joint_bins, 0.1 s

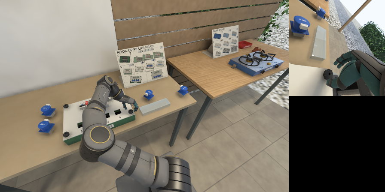R joints -57 66 -79 82 28 93 106, 470 1 103, 0 -2 -100, -58 -81 1, 41, tips 11 12 104, 19 66 105, 4 66 105. Torso joints 510. Base. Camera 14 125 665, 64 -30 -70, -43 -90 0

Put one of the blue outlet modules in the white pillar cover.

128 128 128 128 128 128 128 131 128 128 128 128 128 128 128 128 128 128 128 128 128
